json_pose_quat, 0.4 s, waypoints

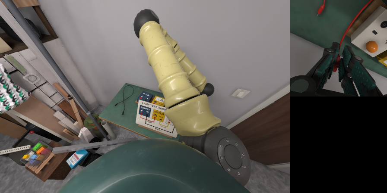R 325 -645 184, 28 -26 -93, 67 75 -1, 12. Base. Head -34 49. Camera 116 -44 815, 55 -36 -75, -55 -83 0
{"arm": {"position": [0.325, -0.645, 0.184], "rotation": [0.178, 0.349, 0.917, -0.072], "gripper": 0.012}, "base": [0.000, 0.000, 0.000], "head": [-0.586, 0.850]}

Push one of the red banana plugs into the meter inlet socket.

{"arm": {"position": [0.393, -0.611, 0.224], "rotation": [0.108, 0.189, 0.949, -0.229], "gripper": 0.000}, "head": [-0.584, 0.850]}
